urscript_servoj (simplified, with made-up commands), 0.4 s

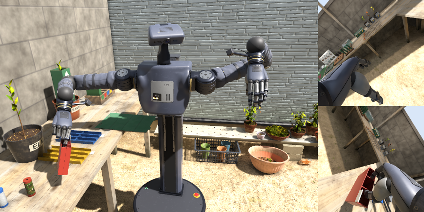R joints 63 83 -58 119 75 -51 -2, 519 -346 184, 28 -15 -95, 79 59 15, 22, tips 14 20 124, 15 69 126, 7 45 63, -10 43 56, -22 41 51. L joints 62 119 -27 127 113 -76 21, 317 411 351, 0 0 -100, -100 0 0, 96, tips 15 12 123, 21 -106 124, 4 -106 125, -13 -107 122, -28 -104 102. Torso joints 688. Base. Camera 1234 248 688, -90 -22 -39, -22 98 -4
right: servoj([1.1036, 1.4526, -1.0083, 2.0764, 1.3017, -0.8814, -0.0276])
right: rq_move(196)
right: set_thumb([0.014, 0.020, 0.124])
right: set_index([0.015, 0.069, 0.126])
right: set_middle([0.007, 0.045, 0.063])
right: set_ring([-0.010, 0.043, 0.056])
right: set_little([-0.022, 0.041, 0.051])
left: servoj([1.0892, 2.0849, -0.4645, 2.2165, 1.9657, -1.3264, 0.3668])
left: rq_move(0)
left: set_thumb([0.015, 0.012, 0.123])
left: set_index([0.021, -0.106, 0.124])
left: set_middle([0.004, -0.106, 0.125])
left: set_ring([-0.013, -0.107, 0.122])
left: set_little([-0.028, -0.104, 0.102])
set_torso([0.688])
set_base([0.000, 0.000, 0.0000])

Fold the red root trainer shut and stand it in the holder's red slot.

right: servoj([1.1341, 1.4987, -0.9584, 2.2131, 1.1617, -1.1414, 0.5604])
right: rq_move(235)
right: set_thumb([0.015, 0.029, 0.123])
right: set_index([0.016, 0.061, 0.124])
right: set_ring([-0.011, 0.042, 0.056])
right: set_little([-0.021, 0.041, 0.052])
set_base([0.000, 0.000, 0.0003])
